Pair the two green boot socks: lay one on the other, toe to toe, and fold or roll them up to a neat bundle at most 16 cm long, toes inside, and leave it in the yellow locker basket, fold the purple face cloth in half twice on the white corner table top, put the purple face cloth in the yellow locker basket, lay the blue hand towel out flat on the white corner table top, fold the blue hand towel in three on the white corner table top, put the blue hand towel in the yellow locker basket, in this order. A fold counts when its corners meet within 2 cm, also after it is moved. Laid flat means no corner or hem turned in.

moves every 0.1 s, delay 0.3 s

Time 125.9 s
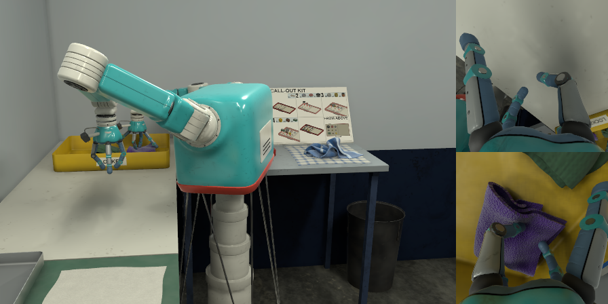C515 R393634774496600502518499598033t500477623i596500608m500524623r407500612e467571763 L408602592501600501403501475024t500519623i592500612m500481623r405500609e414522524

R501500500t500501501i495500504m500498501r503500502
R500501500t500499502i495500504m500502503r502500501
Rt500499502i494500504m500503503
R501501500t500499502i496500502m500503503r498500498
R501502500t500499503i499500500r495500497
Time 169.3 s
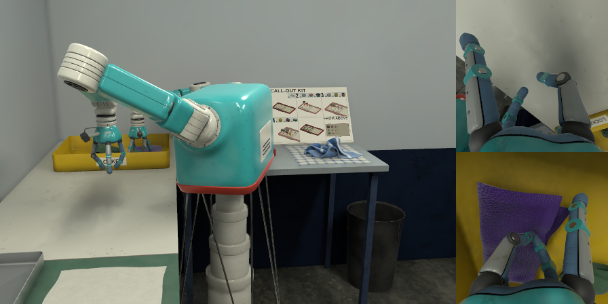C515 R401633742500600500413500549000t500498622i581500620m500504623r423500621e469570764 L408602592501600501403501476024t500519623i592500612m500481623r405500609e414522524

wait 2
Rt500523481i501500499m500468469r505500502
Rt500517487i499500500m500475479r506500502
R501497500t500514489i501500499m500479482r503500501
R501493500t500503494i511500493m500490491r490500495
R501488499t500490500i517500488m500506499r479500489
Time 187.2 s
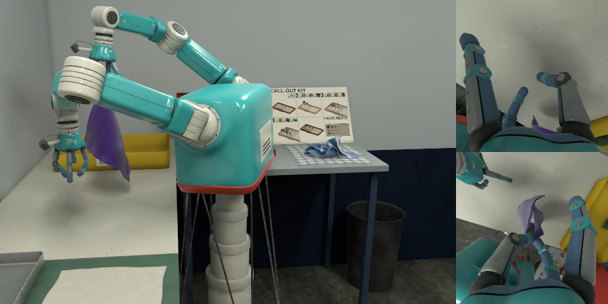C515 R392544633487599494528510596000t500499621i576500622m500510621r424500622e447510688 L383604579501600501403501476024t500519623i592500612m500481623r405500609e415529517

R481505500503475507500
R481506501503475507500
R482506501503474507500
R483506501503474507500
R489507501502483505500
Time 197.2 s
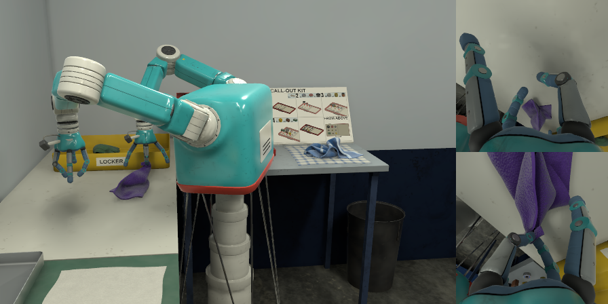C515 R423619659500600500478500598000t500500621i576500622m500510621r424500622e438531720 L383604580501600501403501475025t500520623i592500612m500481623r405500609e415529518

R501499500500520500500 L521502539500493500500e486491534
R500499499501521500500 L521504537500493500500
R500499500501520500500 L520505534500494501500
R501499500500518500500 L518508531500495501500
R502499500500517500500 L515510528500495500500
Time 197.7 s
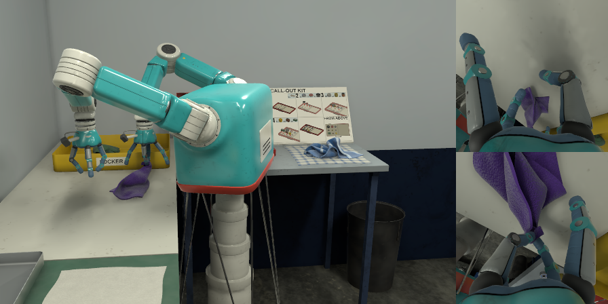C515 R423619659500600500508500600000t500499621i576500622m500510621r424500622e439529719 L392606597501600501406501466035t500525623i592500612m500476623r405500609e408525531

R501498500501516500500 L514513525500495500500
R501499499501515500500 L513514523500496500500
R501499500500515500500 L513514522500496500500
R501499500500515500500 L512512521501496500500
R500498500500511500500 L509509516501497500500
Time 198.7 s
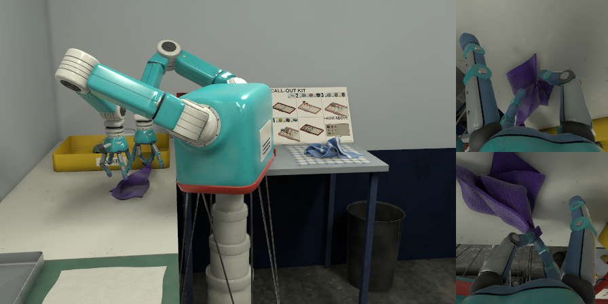C515 R423619659501600500561499580000t500499621i576500622m500510621r424500622e439526717 L406618623501600500413501451035t500525623i592500612m500476623r405500609e400527560

hold
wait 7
L500503499500502500500
L499508498500504500500
L498515497500507500500e497507503
L497520496500509501500
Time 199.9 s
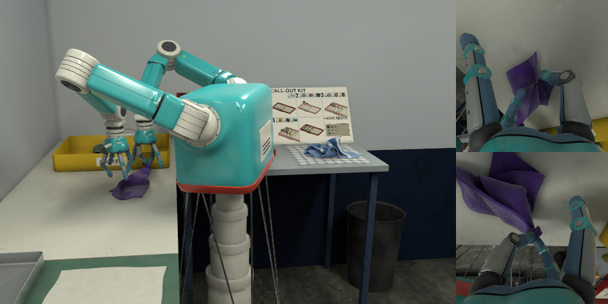C515 R423619659501600500561499579000t500499621i576500622m500510621r424500622e439526717 L406618623501600500413501451035t500525623i592500612m500476623r405500609e400527561

L498522497500508501500
L500522498500505500500
L501519499
L501516499
L502511500
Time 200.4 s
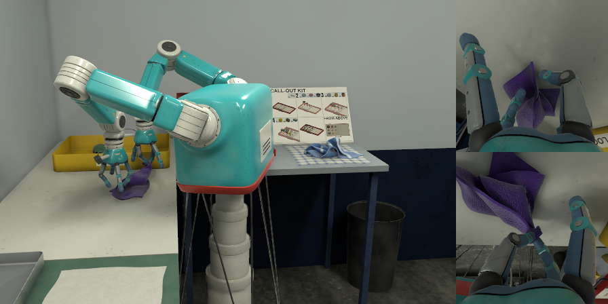C515 R423619659501600500561499579000t500499621i576500622m500510621r424500622e439526717 L405628622500600500407500462035t500525623i592500612m500476623r405500609e398532562

L502507500
hold
hold
hold
Lt500495500m500504500r499500499
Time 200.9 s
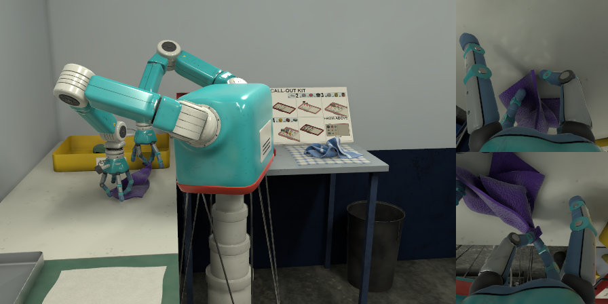C515 R423619659501600500561499579000t500499621i576500622m500510621r424500622e439526717 L405635622500600500407500463035t500525623i592500612m500476623r405500609e396537564

hold
Lt500495500m500504500
Lt500495500m500504500
Lt500495500m500504500
Lt500495500m500504500
Lt500495500m500505500
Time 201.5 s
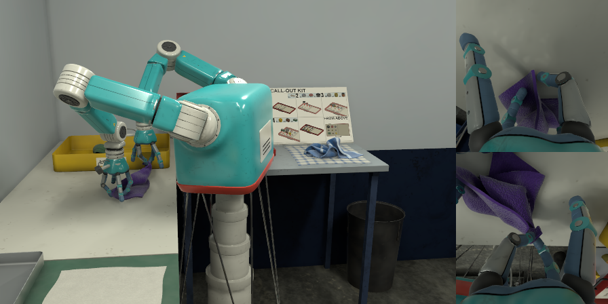C515 R423619659501600500561499579000t500499621i576500622m500510621r424500622e439526717 L405635622500600500407500463027t500520623i592500612m500479623r405500610e396538564

Lt500495500m500505500
Lt500495500m500505500
Lt500495500m500505500
Lt500495500m500505500
Lt500495500m500505500
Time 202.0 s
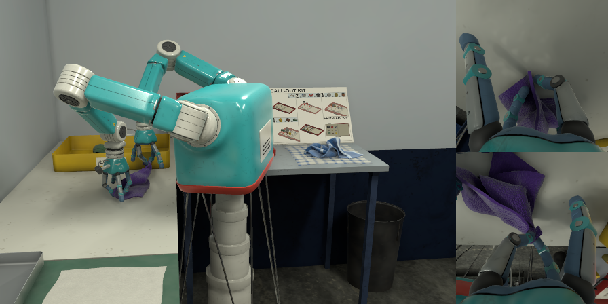C515 R423619659501600500561499579000t500499621i576500622m500510621r424500622e439526717 L405635622500600500407500463013t500512623i592500612m500485623r405500610e396537564

Lt500495500m500505500
Lt500495500m500505500
Lt500494499m500506499
Lt500493499m500508500
Lt500494498m500509500
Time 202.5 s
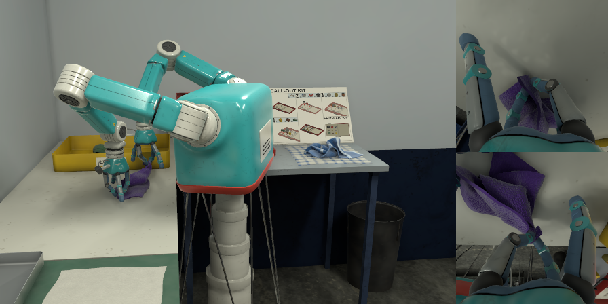C515 R423619659501600500561499579000t500499621i576500622m500510621r424500622e439526717 L405635622500600500407500463002t500506624i592500612m500490624r405500610e396537564

Lt500483490i503500498m500523486r500500499
Lt500471478i501500500m500538467r502500502
Lt500464468i497500502m500544450r505500504
Li494500504m500544452r505500504
Lt500466470i494500504r506500504
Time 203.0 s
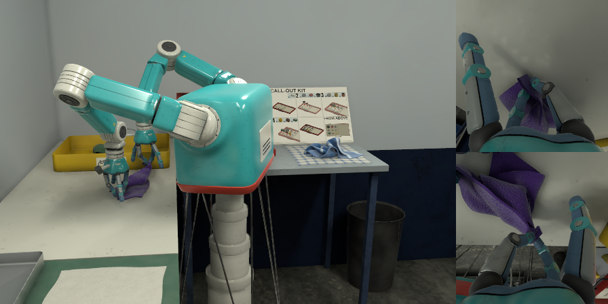C515 R423619659501600500561499579000t500499621i576500622m500510621r424500622e439526717 L405635622500600500407500463000t500505626i593500611m500492627r406500611e396538564

Li497500502m500542454r505500504
Lr505500503
Li501500499r505500503
L501498500500501500500
L501496499500502500500r504500502
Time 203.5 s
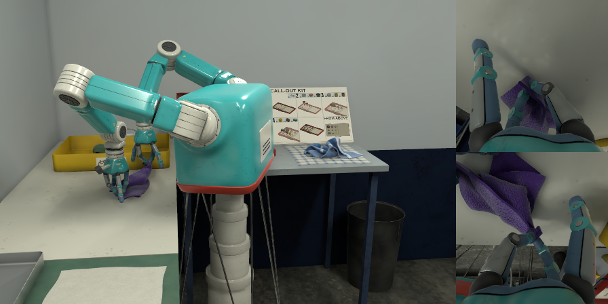C515 R423619659501600500561499579000t500499621i576500622m500510621r424500622e439526717 L405635622500600500407500463000t500501624i583500619m500494625r413500616e396537564

L502492497500503500500r504500502
L503487495500505500500r504500502
L504482494500507500500r504500502
L505480493500508500500r504500502
L504481492500508500500
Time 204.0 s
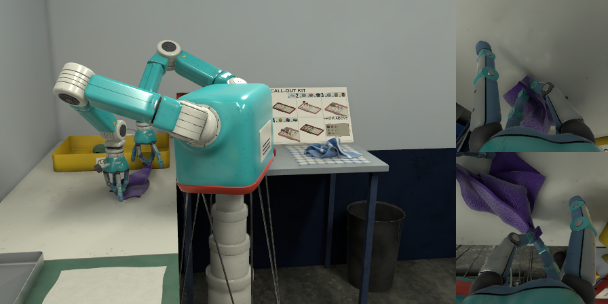C515 R423619659501600500561499579000t500499621i576500622m500510621r424500622e439526717 L405633621501600500406501466000t500501624i581500620m500494625r420500620e396537564

L503485494500507500500
L503490497500504500500
L502494498500502500500r501500500
hold
hold
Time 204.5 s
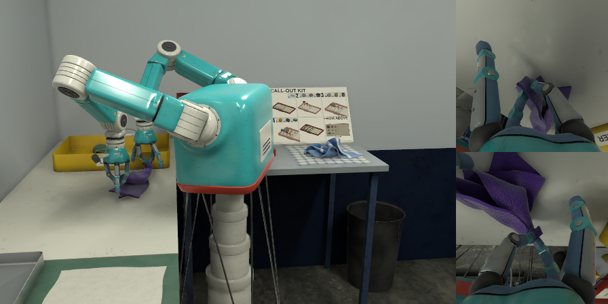C515 R423619659501600500561499579000t500499621i576500622m500510621r424500622e439526717 L407625618500600500402500479000t500501624i581500620m500494625r424500622e398531558

hold
hold
R500494501500504501500 L502494500
R500488502500508501500 L505487500500501500500
R499479504500513500500 L508477499500502500500
R499473507501518500500e513481505 L510470498500503500500e510481492
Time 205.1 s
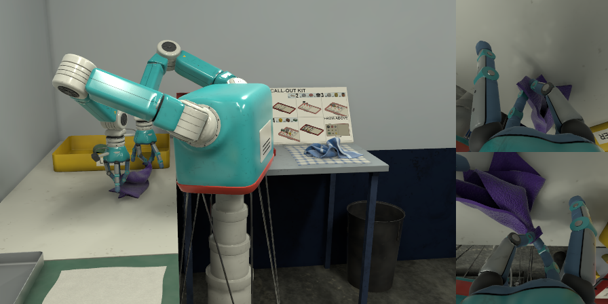C515 R423619659501600500561499579000t500499621i576500622m500510621r424500622e439526717 L407624617500600500402500480000t500501624i581500620m500494625r425500622e398530557

R498468508501521500500 L512466498500504500500
R498466508500523500500 L513463498500504500500
R498466507500523500500 L513463498500503500500
R499467507501522500500 L512463498500503500500
R500467506501518500500 L513464498500503500500
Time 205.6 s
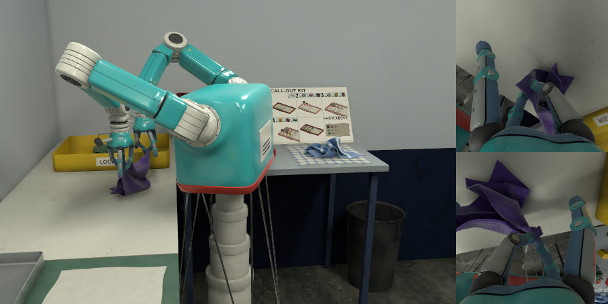C515 R422606662500600500582500557000t500499621i576500622m500510621r424500622e445519720 L412610617500600500401500485000t500501624i581500620m500494625r425500622e402523554

R500467505500513500500 L514464499
R501467504500510500500 L515464500
R503467503501508500500 L515464500
R503467502501506500500e516486501 L515464500e515483495
R503467502500506500500 L515464500
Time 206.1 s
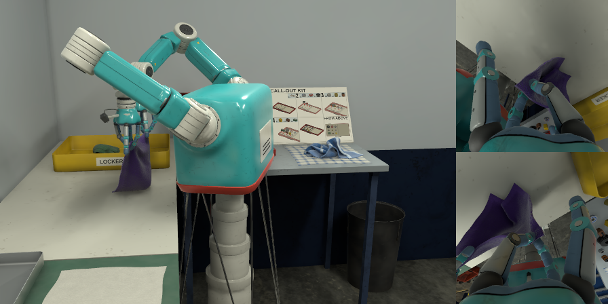C515 R421589666500600500596500527000t500500621i576500622m500510621r424500622e454510724 L419591616500600500401500489000t500501624i581500620m500494625r425500622e409514548

R503468502500506500500 L515465500
R502471502500506500500 L513468500
R502478501500505500500 L510476500
R502486501500503500500 L507485500
R501493501 L503492500
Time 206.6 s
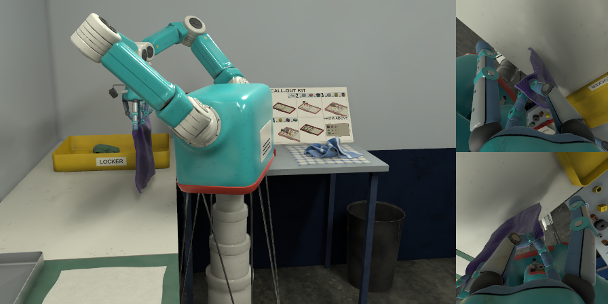C515 R423571667500600500599500515000t500500621i576500622m500510621r424500622e462503725 L427572616500600500401500489000t500501624i581500620m500494625r425500622e417506545

R500497500
hold
L501499500
hold
hold
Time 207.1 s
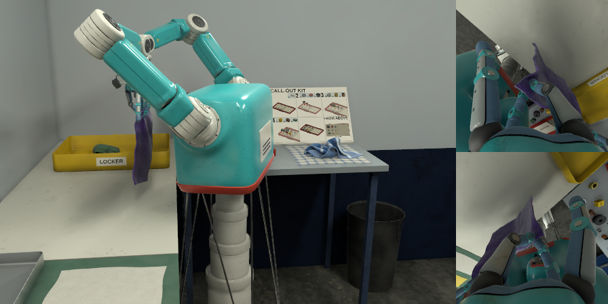C515 R423567668500600500599500511000t500500621i576500622m500510621r424500622e464502725 L429567616500600500401500489000t500501624i581500620m500494625r425500622e420503544

hold
hold
hold
hold
hold
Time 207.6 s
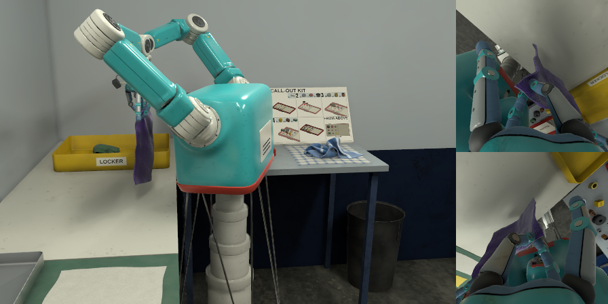C515 R423567668500600500599500511000t500500621i576500622m500510621r424500622e464502725 L429567616500600500401500489000t500501624i581500620m500494625r425500622e420503544

R501499500
R502503500 L502503500
R504509501 L503509499
R505518501 L505517499
R505525502 L506523499500501500500
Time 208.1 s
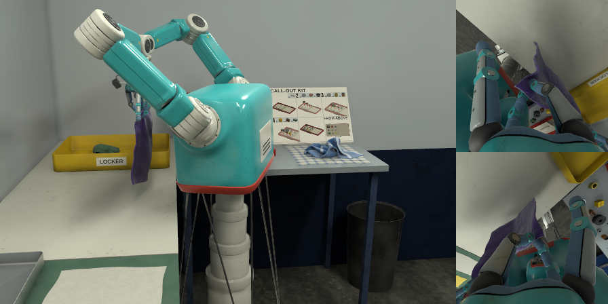C515 R423567668500600500599500511000t500500621i576500622m500510621r424500622e464502725 L429567616500600500401500489000t500501624i581500620m500494625r425500622e420503544

R503527501 L503526499
R499527500e492505497 L498526499
R491527499 L491526498e491508505
R483526498 L483526497e490510502
R476527497 L477527497
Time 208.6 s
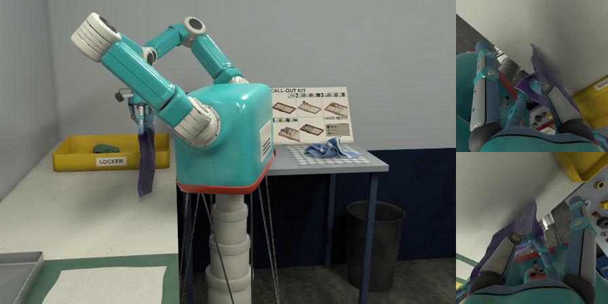C515 R424579668500600500599500511000t500500621i576500622m500510621r424500622e462504727 L430578616500600500401500490000t500501624i581500620m500494625r425500622e417506546

R472528496 L472528497
R470529496 L469529496
R469530496 L469530496
R469530496 L469530496
R468531496499501501500 L468531496
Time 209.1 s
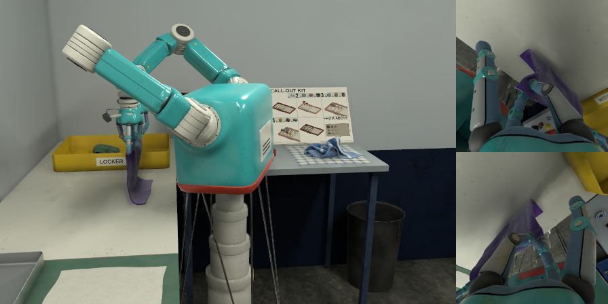C515 R412595667500600501599499511000t500500621i576500622m500510621r424500622e452511721 L419594614500600500401500490000t500501624i581500620m500494625r425500622e410512547

R469531496 L469531497
R469531496500500501500 L469531497
R468531496 L468531496
R468531496 L468531495e490521505
R470530497 L470530496
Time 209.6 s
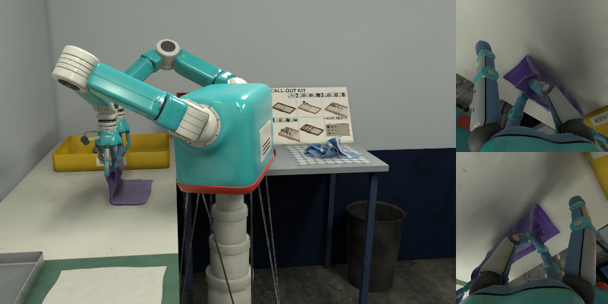C515 R395612665500600500599500510000t500500621i576500622m500510621r424500622e439525715 L401611612500600500401501490000t500501624i581500620m500494625r425500622e403525547

R471527497 L471527497
R473524496 L473523496
R475520496 L475520497
R477515497 L478515498
R480511498 L481511498
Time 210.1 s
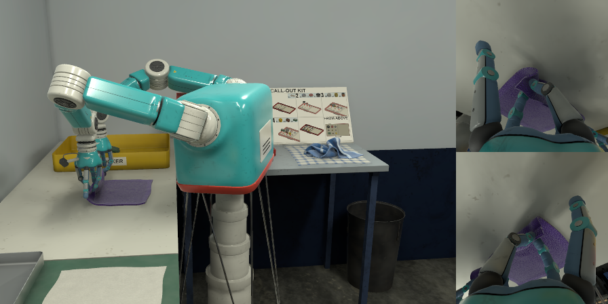C515 R378628663500600500599500511000t500500621i576500622m500510621r424500622e430544705 L384628610500600500401500490000t500501624i581500620m500494625r425500622e397536549

R486506498 L486506498
R491502499m500465468 L491502498t500469473m500542456
R494500499t500518485i505500497m500471478r495500498 L495499499t500476481m500535468r495500498
R497499499t500501496i512500493m500487494r488500494 L497498500t500491492i509500494m500518487r488500494
R497498499t500489501i515500491m500501501r484500491 L498498500t500510499i514500489m500496497r484500491
